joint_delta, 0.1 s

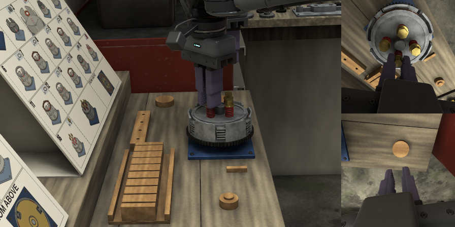R joints -17 2 0 104 -44 -87 30, 309 -200 119, 0 0 -100, 26 -97 0, 17. L joints 4 1 -32 82 -34 -85 -72, 360 17 105, -1 0 -100, -66 75 1, 14. Torso joints 786. Base. Camera 375 922 468, 6 -92 -40, -100 -4 -5

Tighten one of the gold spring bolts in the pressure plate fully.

R500500501500500500500500 L501499499499502500502510 B500500500
